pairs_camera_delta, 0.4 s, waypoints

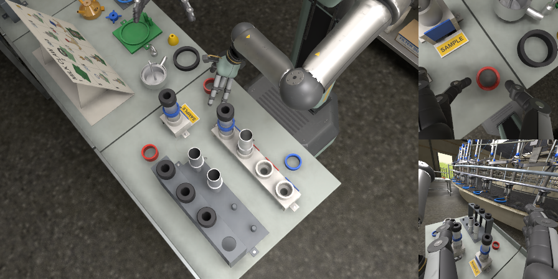R -123 -339 1070, 4 95 -31, -99 -1 -16, 126, tips 0 -75 145, 23 74 147, 0 74 147, -23 74 147. L 16 -210 1379, -42 35 84, -4 -93 37, 62, tips 0 41 145, 23 -103 129, 0 -39 147, -23 -102 129. Base. Camera 1256, -6 -37 -93

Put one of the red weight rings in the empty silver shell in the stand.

R: position x=+0 y=+0 z=+0 rotation rx=+0.1 ry=+0.0 rz=+0.0 | L: position x=-7 y=+11 z=+27 grip=-8 thumb thumb_x=+0 thumb_y=-5 thumb_z=+0 index index_x=+0 index_y=+0 index_z=+0 middle middle_x=+0 middle_y=+5 middle_z=+0 ring ring_x=+0 ring_y=+1 ring_z=+1 | base forward=+0 left=+0 turn_left=+0.0
